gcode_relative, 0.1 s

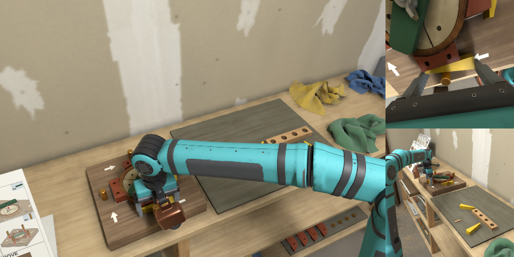R 329 585 926, 1 0 -100, 23 -97 0, 99. Camera -212 538 1710, 74 -8 -67, -11 -99 -1

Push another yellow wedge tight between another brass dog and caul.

G91 G1 X-0.9 Y2.8 Z-0.3 A0.0 B0.0 C-0.3 S88.8
